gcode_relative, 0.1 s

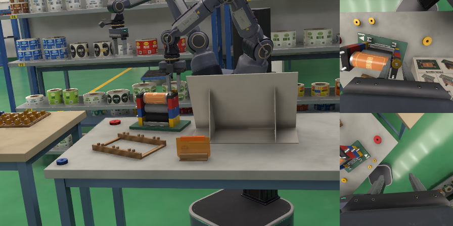R 428 -374 322, 0 0 -100, 0 -100 0, 70. L 415 22 177, 1 0 -100, -57 82 0, 32. Base. Camera 1567 1494 565, -58 -77 -26, -78 62 -8

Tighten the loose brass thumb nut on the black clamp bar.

T1 G91 G1 X-0.1 Y-0.3 Z-0.1
T2 G91 G1 X0.0 Y0.0 Z0.0 A0.0 B0.0 C10.7 S31.5
